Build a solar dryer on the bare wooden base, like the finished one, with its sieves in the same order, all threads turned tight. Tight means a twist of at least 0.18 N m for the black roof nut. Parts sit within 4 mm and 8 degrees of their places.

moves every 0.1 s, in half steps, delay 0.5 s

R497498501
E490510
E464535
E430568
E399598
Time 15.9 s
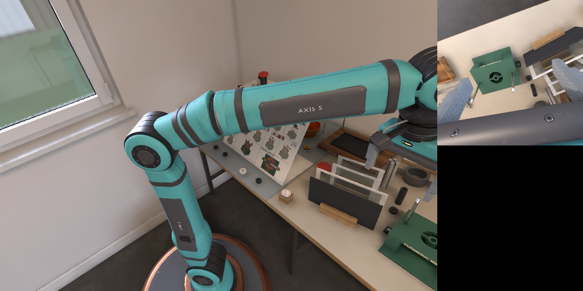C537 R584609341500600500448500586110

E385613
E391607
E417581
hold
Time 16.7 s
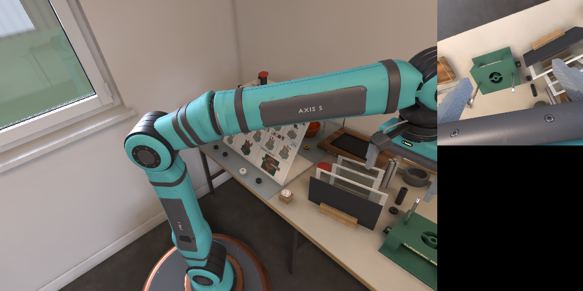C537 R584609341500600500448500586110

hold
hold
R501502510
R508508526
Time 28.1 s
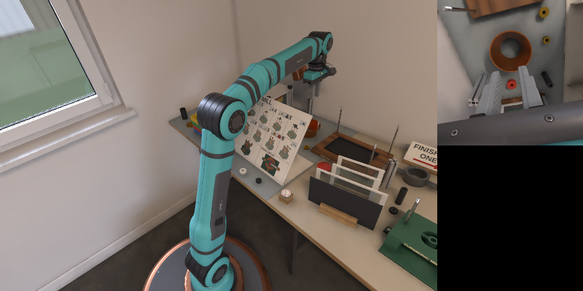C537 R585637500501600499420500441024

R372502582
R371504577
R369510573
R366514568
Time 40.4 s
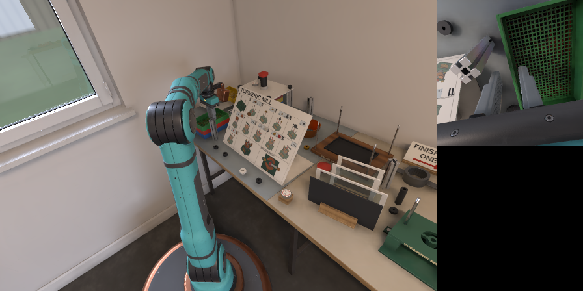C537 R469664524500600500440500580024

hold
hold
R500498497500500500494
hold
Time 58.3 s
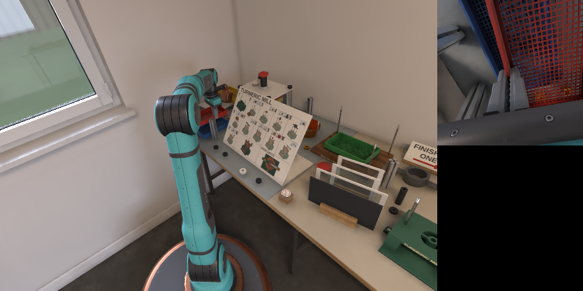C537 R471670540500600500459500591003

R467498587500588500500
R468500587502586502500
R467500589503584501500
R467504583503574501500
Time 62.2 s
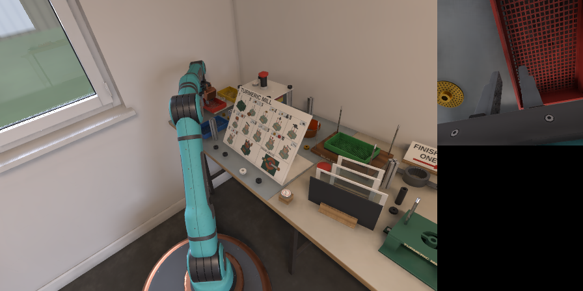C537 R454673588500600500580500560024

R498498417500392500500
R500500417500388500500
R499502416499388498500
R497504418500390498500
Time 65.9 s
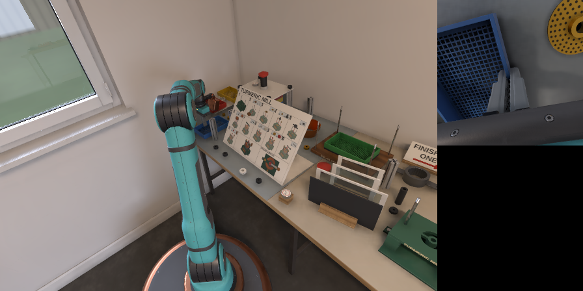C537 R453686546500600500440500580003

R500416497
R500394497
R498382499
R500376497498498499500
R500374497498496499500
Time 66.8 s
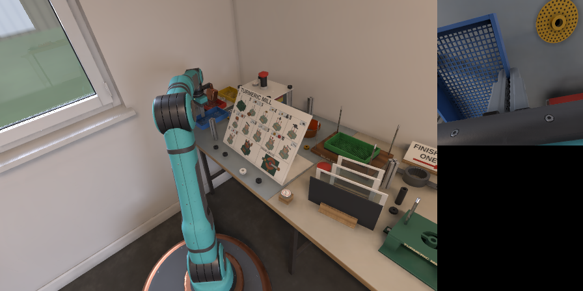C537 R453666546500600501440499580003

R542376470500478500500
R560384458500476500500
R583398441500474500500
R598412429499472499500
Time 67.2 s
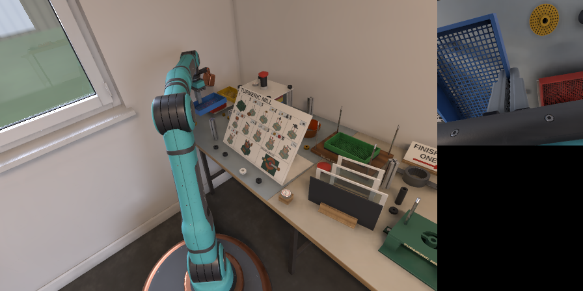C537 R454644546500600500436500577003

R610426419499470498500
R616438418499468498500
R622448416502466499500
R623456415502466499500
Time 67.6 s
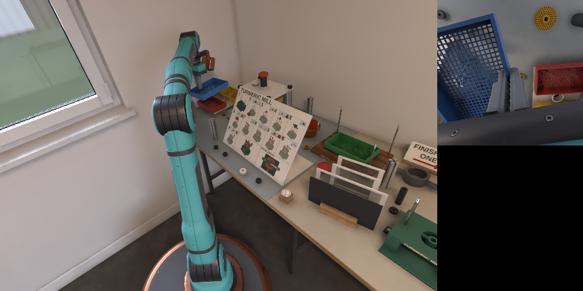C537 R461623541500600500426500567003

R625464412501466497500
R626472412499466498500
R627480411499464498500
R628488410499464498500
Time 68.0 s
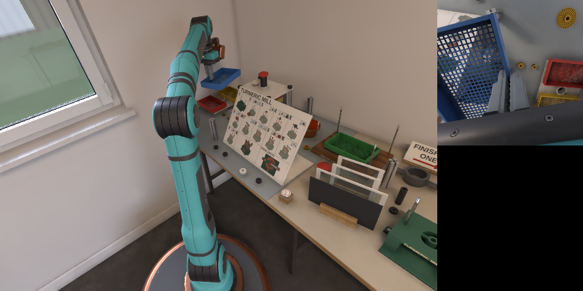C537 R481610528499600500415499552003

R629496410499462498500
R630502411500464498500
R629508411500462498500
R629512412500464498500
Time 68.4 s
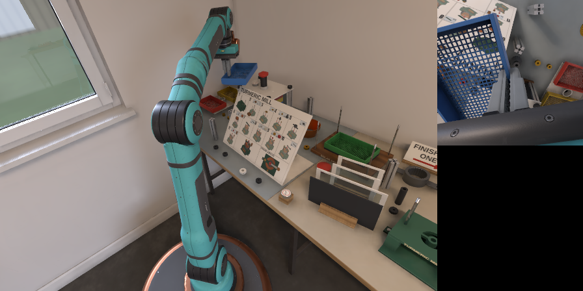C537 R503604513499600501406499533003

R627518411500464498500
R628522411498464498500
R629526412498464498500
R628530413498466498500
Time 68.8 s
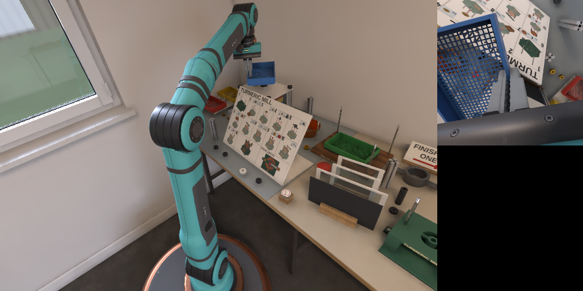C537 R526604497499600501401499511003

R628532414500466498500
R626532413500468498500
R627530413500468498500
R628530412499470497500
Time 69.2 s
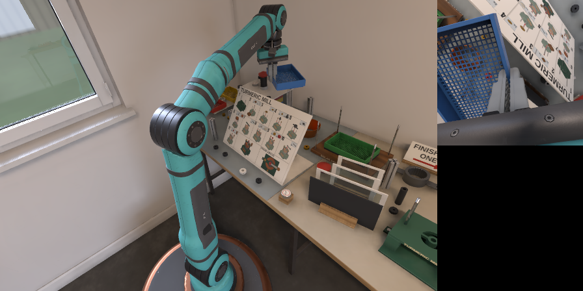C537 R548607482499600500401499488003

R628532412499472497500
R624534415499474497500
R617546420499474497500
R608562427498476499500
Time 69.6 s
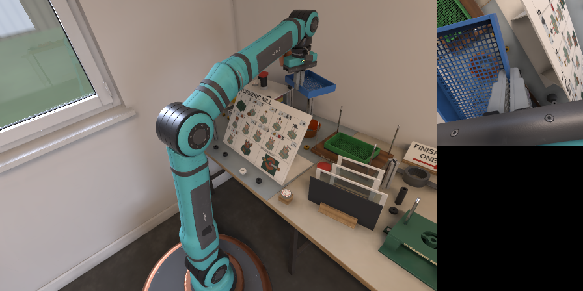C537 R571613467499600501405499468003

R589582440498480499500
R568598455498486499500
R542606473501492498500
R523610484501496498500
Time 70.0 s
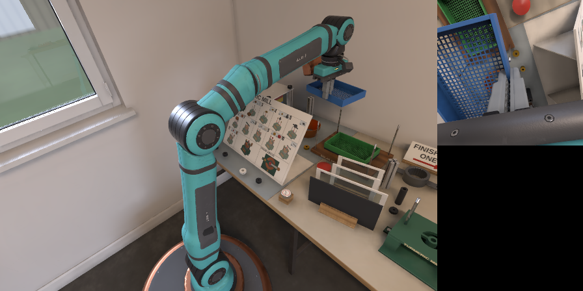C537 R593618452500600501412500452003

R510608493
R502602497
R498580499
R497554500
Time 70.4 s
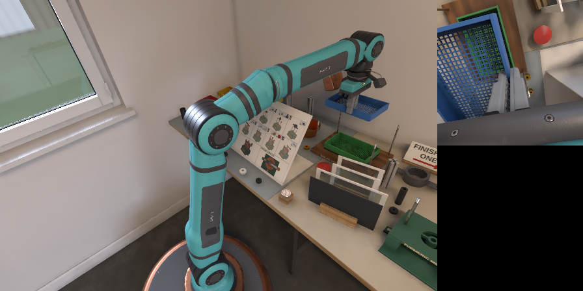C537 R608633442500600500418500442003

R497524500
hold
hold
hold
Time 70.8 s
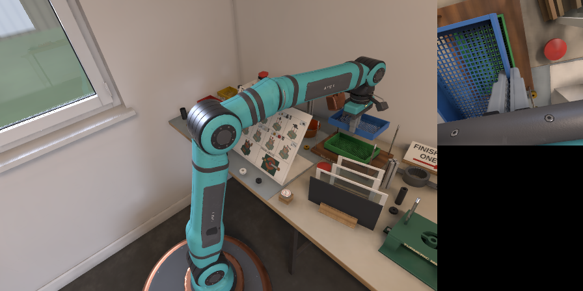C537 R610653440500600500419500441003

R498498499
hold
R497500500
hold
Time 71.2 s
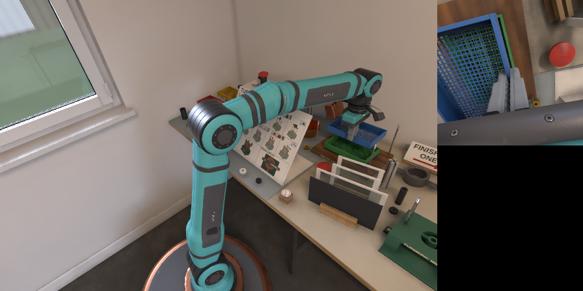C537 R610658440500600500419500441003

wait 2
R499508502
R499522502501500498500
R498546503504500498500
R498560503505500496500
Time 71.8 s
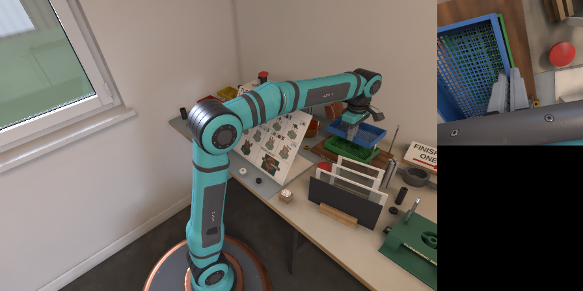C537 R610658441500600500419500441003

R498558503505500496500
R499546502
R499530502
R498520499
R498510499
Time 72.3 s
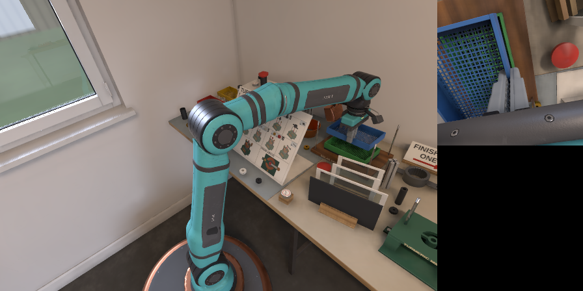C537 R610663441501600501419501441003

hold
R498498496
R497498490
R497500490499500502500
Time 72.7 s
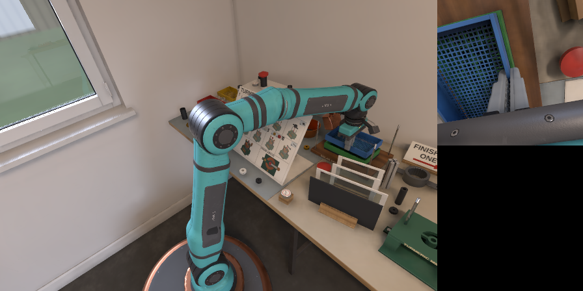C537 R610672442502600503419503441003

R498500496496500502500
R499502502
R499504504496500502500
hold
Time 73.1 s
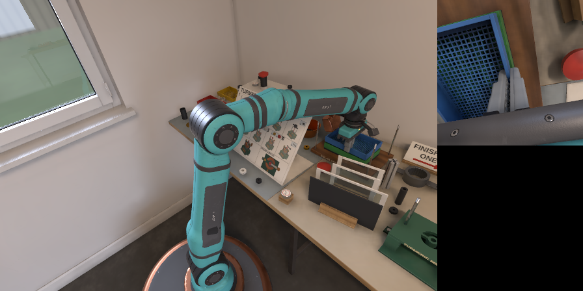C537 R610673441502600503419503441003

hold
hold
hold
R498498499500500500521
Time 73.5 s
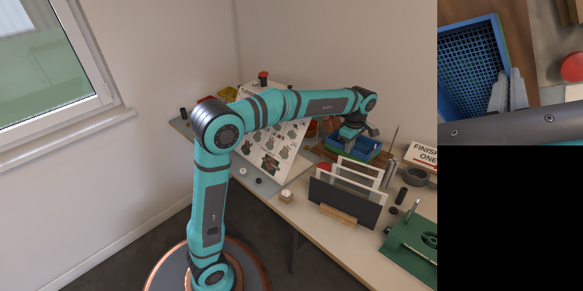C537 R610674441501600501419501441003

hold
hold
hold
hold
hold
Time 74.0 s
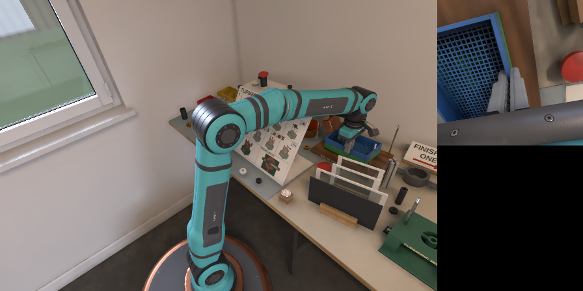C537 R610674441500600500419500441003

R497486500
R497470500
R497450500
R497434500
R491412509
R481396519
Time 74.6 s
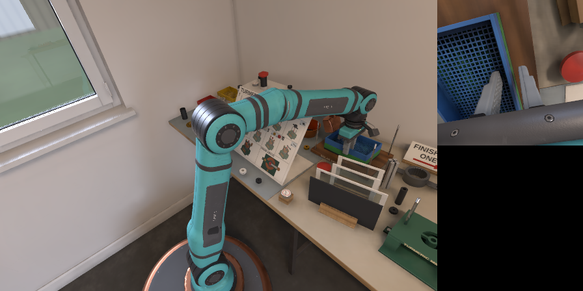C537 R610674441500600500419500441024

R462390539503500502500
R443400558506500505500
R423422583511500508500
R410442597515500511500
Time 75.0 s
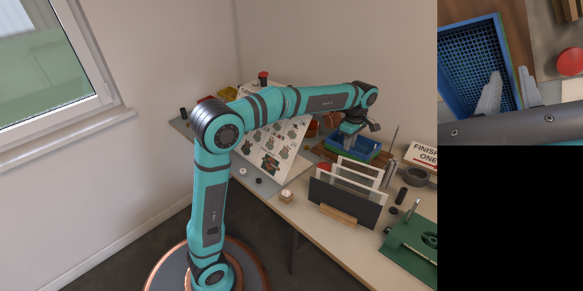C537 R610666441500600500419500441024

R399460609518500513500
R392468615518500513500
R391474616519500514500
R390474618519500514500
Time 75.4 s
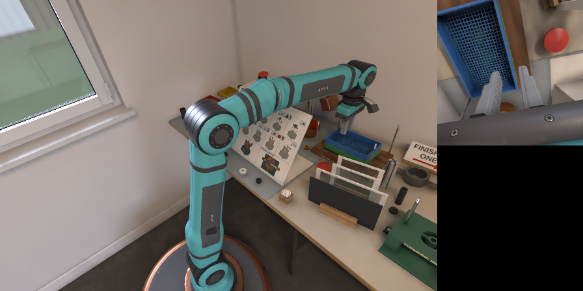C537 R603648448499600502419500441024

R393474618519500514500
R395474614519500514500
R403476603516500512500
R416480590513500509500
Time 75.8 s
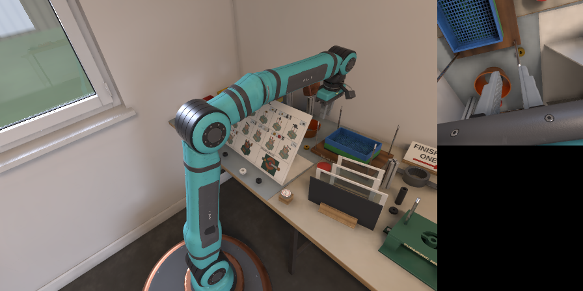C537 R586640467492599512419500441024

R438484566510500507500
R458490544
R479494522
hold
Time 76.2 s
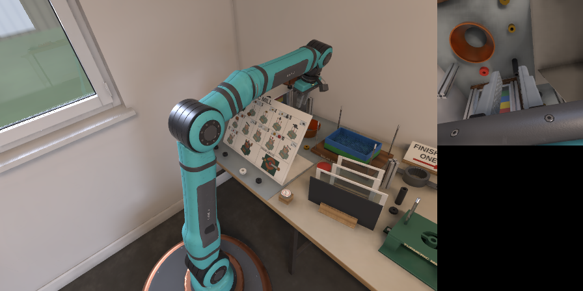C537 R567636488484596522419500441024

hold
hold
hold
hold
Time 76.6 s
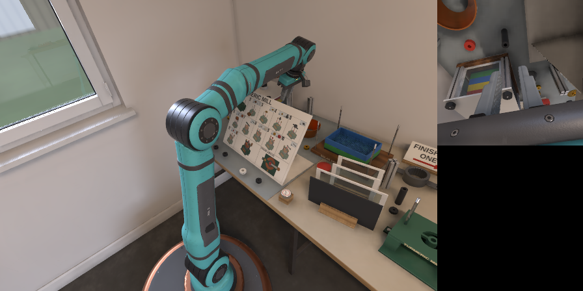C537 R557634499480594527419500441024

R500496497
R499496494
hold
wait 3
B500503500
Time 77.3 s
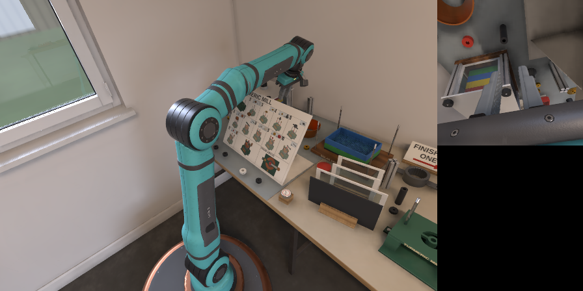C537 R556634500480594527419500441024

B501513500
B502528500
B503544500
R496500505500500500500 B504555500
B505562500
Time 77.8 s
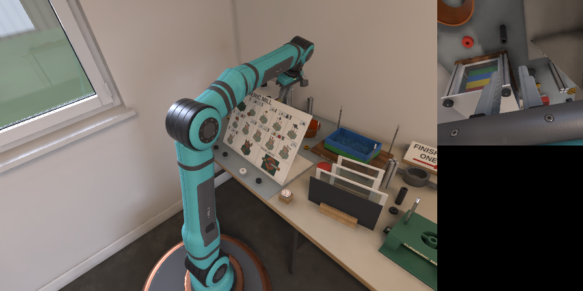C537 R556634500480594527419500441024

B505565500
B504564500
B504558501
B503549501
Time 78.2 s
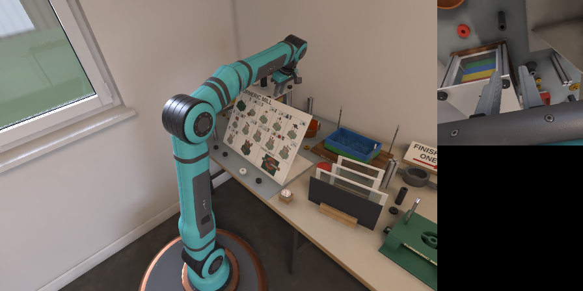C537 R549634513480594528419500441024

B503537500
B502522500
hold
hold
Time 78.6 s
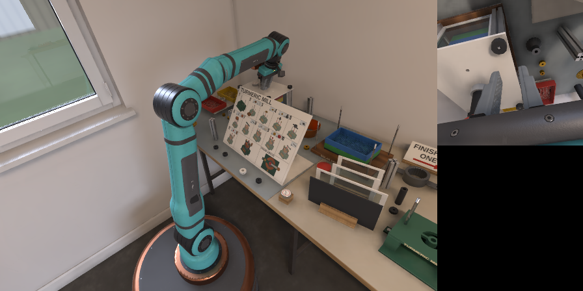C537 R538634536480594527419500441024

hold
hold
hold
hold
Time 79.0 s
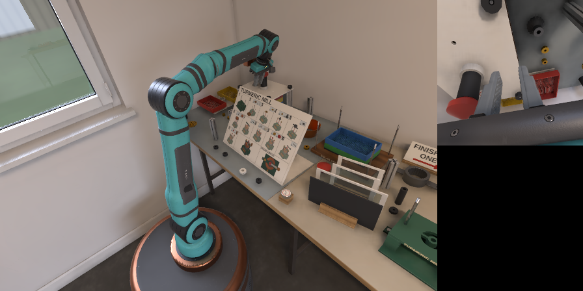C537 R533634546480594527419500441024

hold
R490496507
R476496520
R454494543
